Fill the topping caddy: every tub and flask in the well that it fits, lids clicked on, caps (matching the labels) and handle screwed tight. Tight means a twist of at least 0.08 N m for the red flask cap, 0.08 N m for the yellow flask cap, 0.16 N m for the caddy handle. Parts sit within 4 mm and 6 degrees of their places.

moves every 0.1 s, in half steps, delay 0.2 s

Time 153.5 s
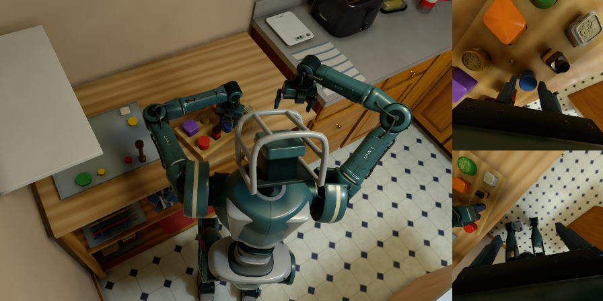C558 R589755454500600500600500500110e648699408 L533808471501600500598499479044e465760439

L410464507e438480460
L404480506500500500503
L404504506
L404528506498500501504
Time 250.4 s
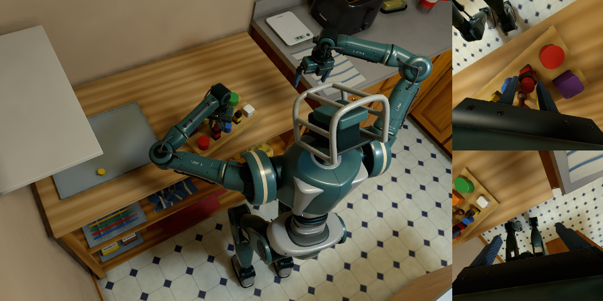C558 R609755488500600500596500529110e679700461 L522801460500600500400500508039e475767405

L500500500499396498500
L500500500499396498500
L500500500499398498500
L500500500500396500500
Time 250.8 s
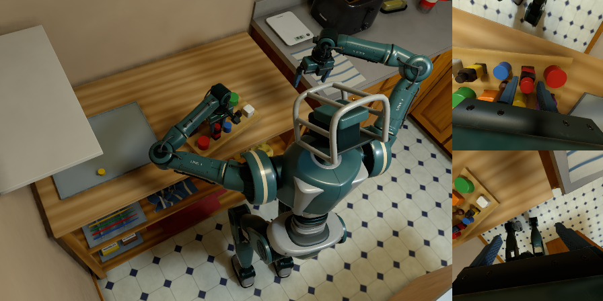C558 R609755488500600500596500529110e679699461 L522801460500600500424500435039e475766404

L500500500498396501500e499492503
L500500500499396498500
L498500501499396498500
L500500500499396498500
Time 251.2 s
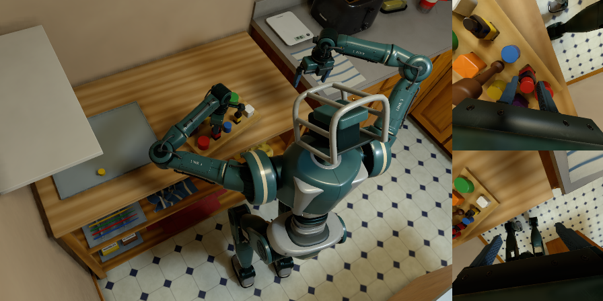C558 R609755488500600500596500529110e679700461 L522801460500600500493500400039e475766405

L501500502500398500500
L500500500500418500462
L500498500500458500500
hold
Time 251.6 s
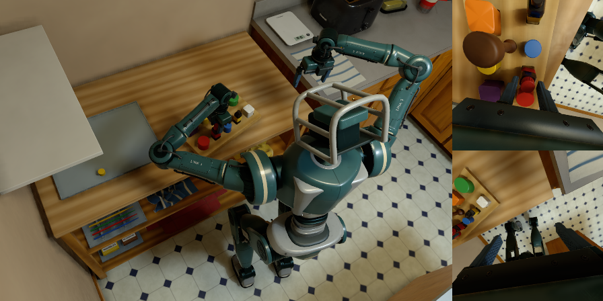C558 R609755488500600500596500529110e679700461 L522801460500600500564500423039e475766405

L500498500
hold
hold
hold
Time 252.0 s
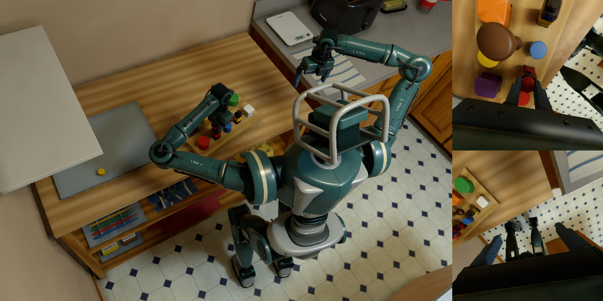C558 R609755488500600500596500529110e679700461 L522801460500600500572500431025e475766405

hold
L500498500500542500500
L500498500500584500500
L500498500500598500500
L502498499501600502500e500498500
L502498499501600502500
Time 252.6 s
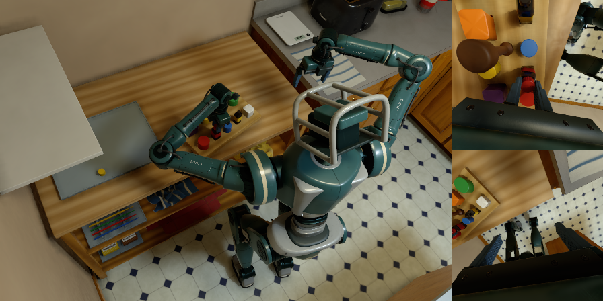C558 R609755488500600500596500529110e679700461 L522801460500600500539500408025e475766405

L500498500500600500500
L500498500500600500500
L500498500501600502500
L502498499501600502500e500496500
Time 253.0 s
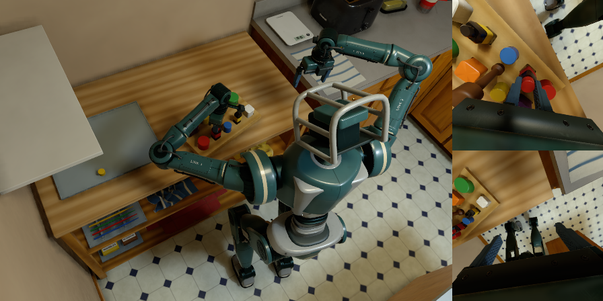C558 R609755488500600500596500529110e679699461 L522801460500600500465500406025e475766405

L500498500501594502500
L500498500500560500500
hold
hold
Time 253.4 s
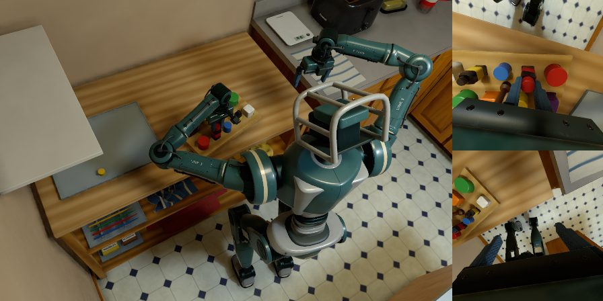C558 R609755488500600500596500529110e679699461 L522801460500600500413500451025e475766405

hold
hold
hold
L501496497
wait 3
L501496497500542500500
L501496497501578502500
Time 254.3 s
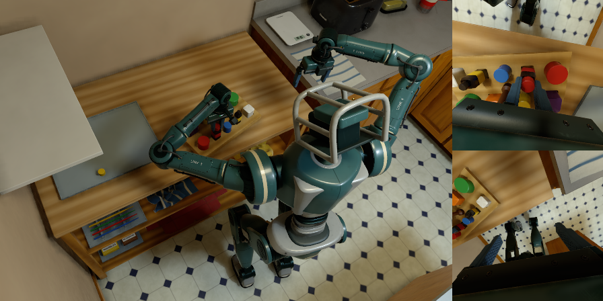C558 R609755488500600500596500529110e679699461 L522801460500600500411500454025e475766405

L500496500501558502500
hold
hold
hold
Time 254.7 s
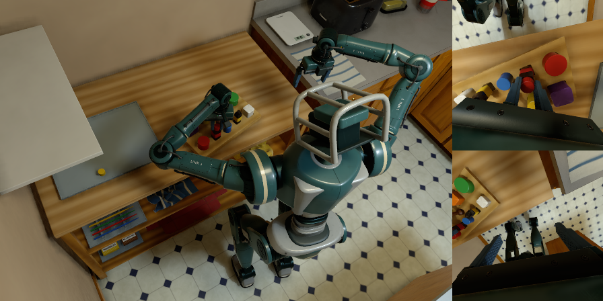C558 R609755488500600500596500529110e679699461 L522801460500600500401499489025e475767405

L500492500
L500486500500496500500
L500486500502486499500
L500488500502476499500
L500496500501478502500
L500500500501486502500
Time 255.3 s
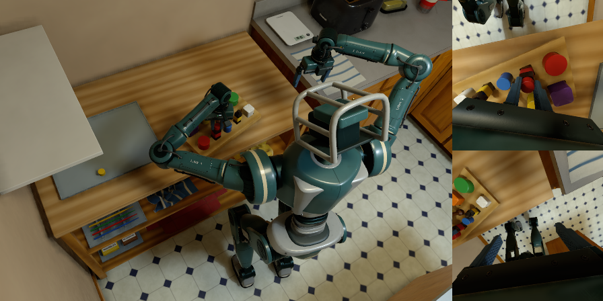C558 R609755489500600500596500529110e679699461 L522801460500600499401500485025e475767405

L500500500500492500500
hold
hold
hold
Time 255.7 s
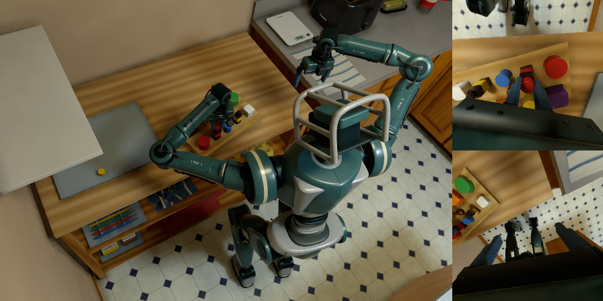C558 R609755488500600500596500529110e679699461 L522801460500600500404500474025e475767405

hold
L500502500
L500504500
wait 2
L500494500500498500500
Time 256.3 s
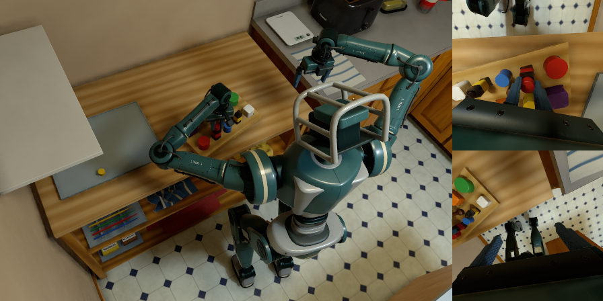C558 R609755488500600500596500529110e679699461 L522801460500600500404500474025e475767405

L500490500500496500500
L500490500500490500500
L500496500500482500500
L500504500500484500500
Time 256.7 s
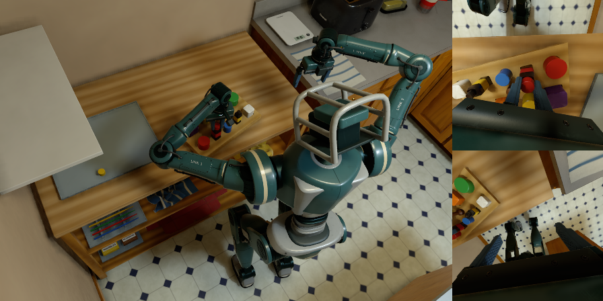C558 R609755488500600500596500529110e679699461 L522800460500600500404500471025e475767405

L500510500500492500500
hold
hold
hold
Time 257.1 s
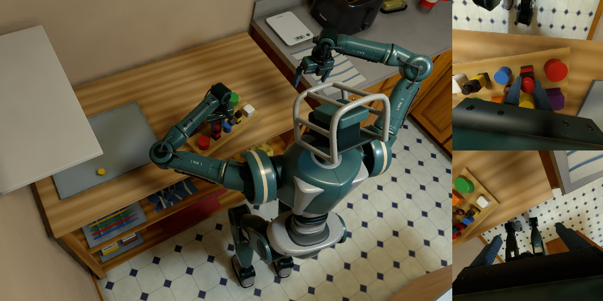C558 R609755488500600500596500529110e679699461 L522801460500600500407500463025e475767405

L500500500500542500500e499494498
L500500500500578500500
L500500500501556502500
hold
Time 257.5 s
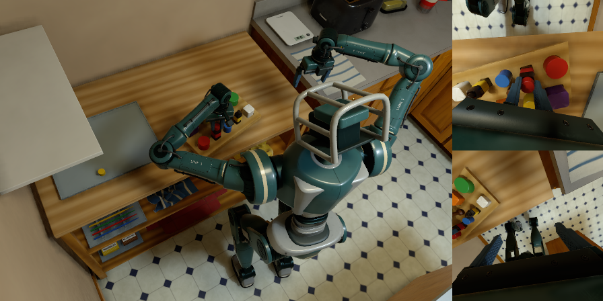C558 R609755488500600500596500529110e679699461 L522801460500600500401500483025e475766405

L500500500500506500500
hold
hold
L499494498500498500500
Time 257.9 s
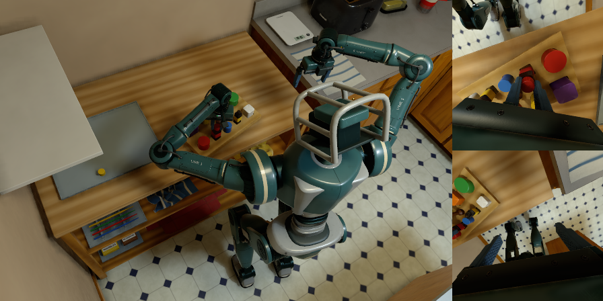C558 R609755488500600500596500529110e679699461 L522801460500600500400500499025e475766405

L499488498500494500500
L499488498500484500500
L500488500500476500500
L500500500500480500500
L500512500500488500500
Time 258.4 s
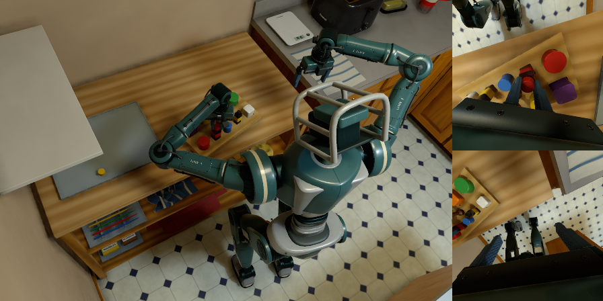C558 R609755488500600500596500529110e679699461 L522800460500600500400500494025e475766405

L500510500500494500500
hold
L500500500
hold
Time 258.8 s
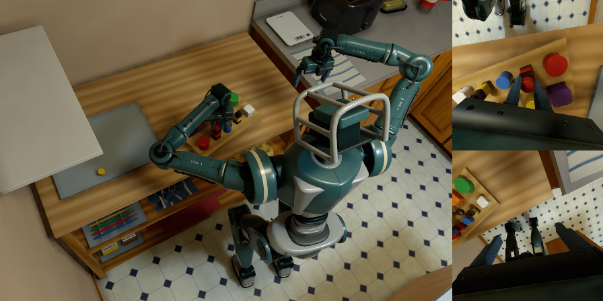C558 R609755488500600500596500529110e679699461 L522801460500600500401500483025e475766405

L500500500500500500510
L500500500500500500509
hold
hold
hold
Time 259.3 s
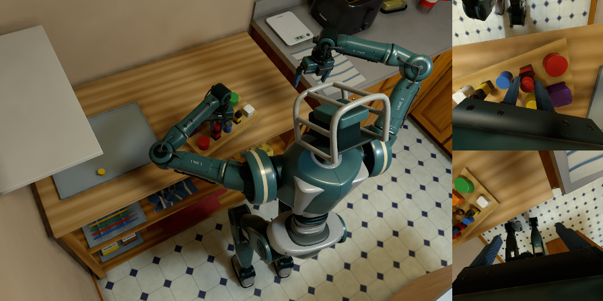C558 R609755488500600500596500529110e679699461 L522801460500600500401500483034e475766405

hold
Le497488499
Le495476496
Le495468493
Le497464492
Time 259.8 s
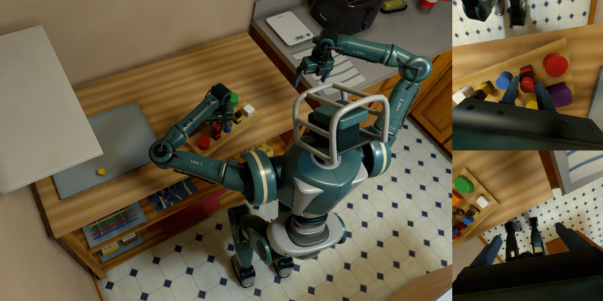C558 R609755488500600500596500529110e679700461 L522802460500600500401500483034e475765405

Le497468495
Re502502499 Le498470494
hold
hold
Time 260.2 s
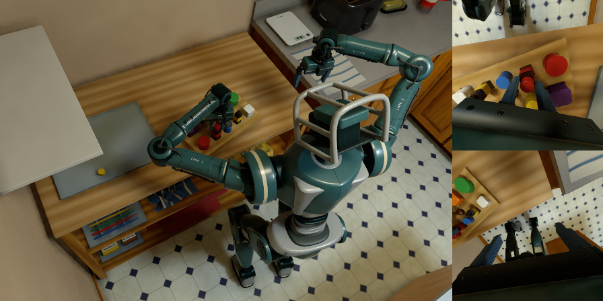C558 R609755488500600500596500529110e679699461 L522801460500600500401500483034e474758403

hold
L497472499
L489444495499498498500
L474448487499486498500
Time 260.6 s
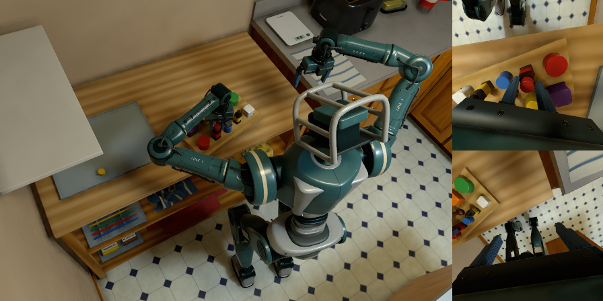C558 R609755488500600500596500529110e679700461 L522801460500600500401500483034e474756403

L457468481500474500500
L449486479500466500500
L452496480500464500500
L455502480500464500500
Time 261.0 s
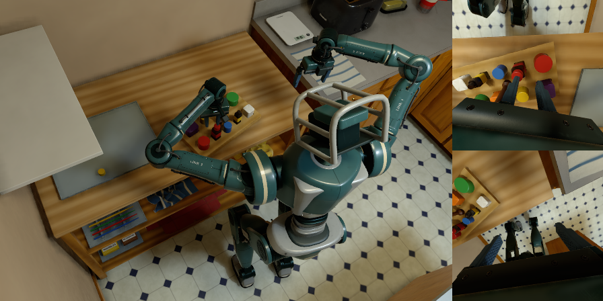C558 R609755488500600500596500529110e679700461 L516791457500600500404500473034e473754398

L455506480500464500500
L455508480500464500500
L455508480500464500503
L455508480500464500500
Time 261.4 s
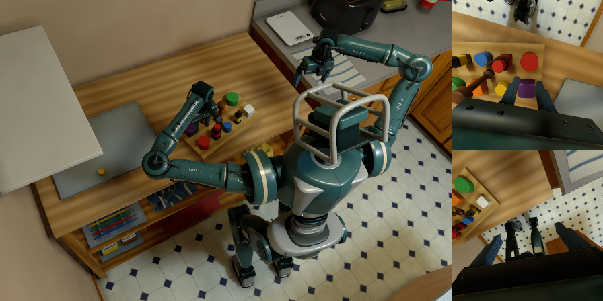C558 R609755488500600500596500529110e679700461 L505792452501600501417501445034e471755388

L454508483498464501500
L454508483497464499500
L455510480499464498500
L455510480500464500500
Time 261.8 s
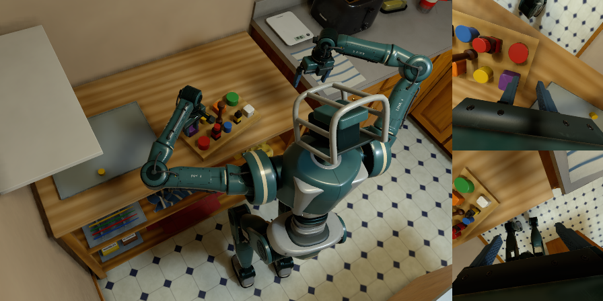C558 R609755488500600500596500529110e679700461 L495793448500600500435500424037e471756380

L455508480500464500500
L455508480500464500500
L455508480500464500503
L455508480500464500500
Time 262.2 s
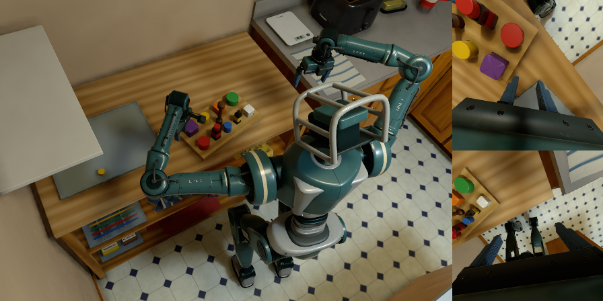C558 R609755488500600500596500529110e679700461 L485795444501600500459501409037e472757372

L455508480498464501500
L455508480498464501500
L456508482500464500500
L455508480500464500500
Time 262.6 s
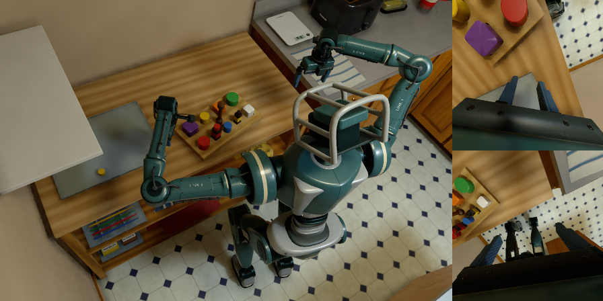C558 R609755488500600500596500529110e679700461 L474797439501600500486500401040e473757366

L455508480500464500500
L455508480500464500503
L455508480500464500500
L453508481500464500500
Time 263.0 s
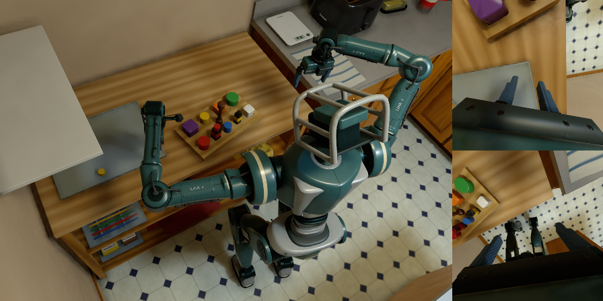C558 R609755488500600500596500529110e679700461 L466799435501600500510500401040e474757362

L453508481500464500500
L455508480498464501500
L455508480498464501500
L456508482500464500500
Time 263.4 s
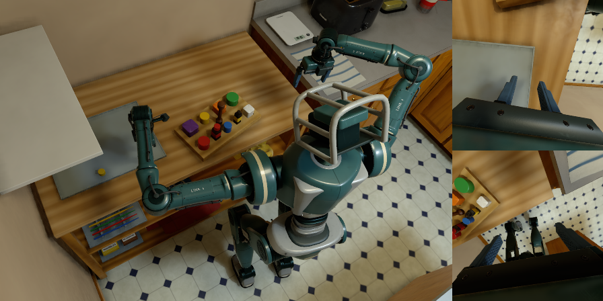C558 R609755488500600500596500529110e679700461 L454801430501600500541500409043e474757359

L455508480500464500500
L455508480500464500500
L455508480500464500500
L455508480500464500500
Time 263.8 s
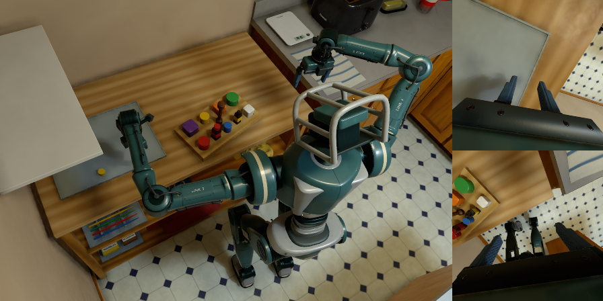C558 R609755488500600500596500529110e679700461 L444803426501600500564499423043e475757358

L455508480500464500500
L456508482500464500500
L454506483498464501500
L453504481498464501500
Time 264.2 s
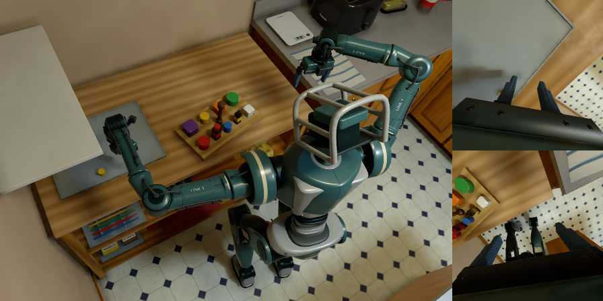C558 R609755488500600500596500529110e679700461 L434804422501600500583499444043e474757358

L455504480500464500500
L455506480501464502500
L455508480501464502500
L455510480500466500500
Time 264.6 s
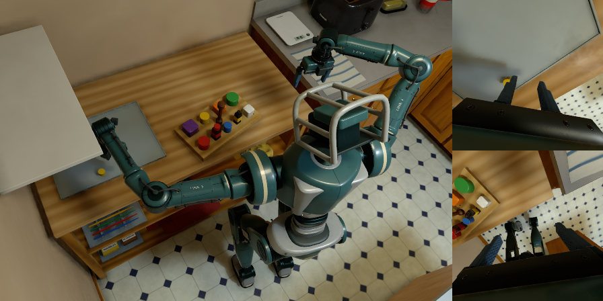C558 R609755488500600500596500529110e679700461 L424806417501600500595499470043e474757361

L455514480500468500500
L460526484500478500500
L466532487498490501500
L482522491
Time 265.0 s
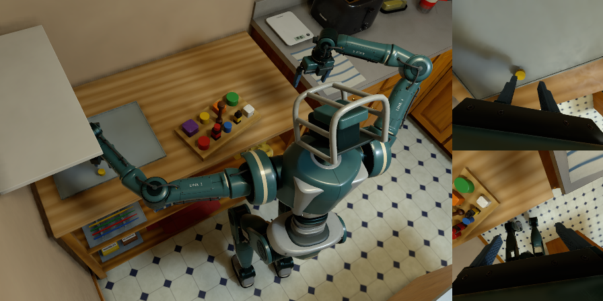C558 R609755488500600500596500529110e679700461 L414808413501600501600499494043e473758365

hold
L500500500
hold
L499502503500500500495
